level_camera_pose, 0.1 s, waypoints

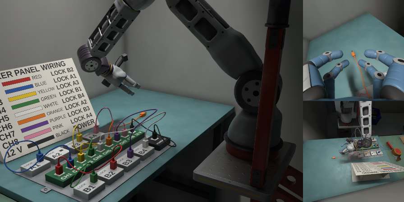R -79 381 1347, 55 58 60, 59 24 -77, 45, tips 18 -30 130, 18 31 129, -18 20 147, -18 -20 147. Base. Camera 533, 0 31 95, 100 -1 0
R480595587555558560559524423045t500500500i500500500m500500500r500500500 B500500500

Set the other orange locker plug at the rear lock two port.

R484616599550554567580501440046r500498499 B500500499
